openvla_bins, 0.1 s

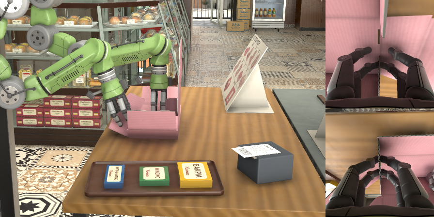R -128 41 1753, 35 91 22, 6 -26 96, 0, tips 18 -6 146, 18 6 146, -18 7 146, -18 -5 145. L -14 11 1991, 0 97 26, 7 -26 96, 36, tips 18 26 146, 18 -26 147, -18 -7 139, -18 6 140. Base. Camera 571, 0 -96 -27

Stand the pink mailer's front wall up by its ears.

133 127 128 130 122 148 0 128 128 128 128 128 128 128 128 128 128 128 128 128 128 128 128 128 128 75 128 128 128 128 128 128 128 128 128 128 128 128 128 128 128
